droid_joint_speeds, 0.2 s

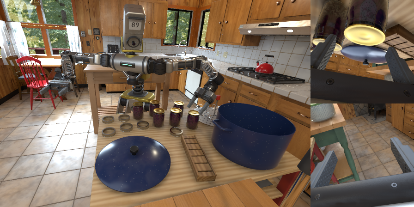R joints 102 75 -123 125 -30 -33 -65, 524 -237 173, 93 34 -11, 35 -94 4, 88. L joints 76 124 -86 105 -47 64 108, 268 510 122, 49 -41 -77, 64 77 0, 81. Torso joints 396. Base. Camera 1068 542 482, -87 -29 -41, -34 94 5

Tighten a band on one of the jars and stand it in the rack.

[0.42, -0.22, -0.23, 0.32, 1.57, 0.37, -1.57, 0.20, -0.20, -0.16, 0.54, 0.58, -0.50, -0.13, 0.68, 0.22, 0.002, 0.000, 0.000, 0.00]
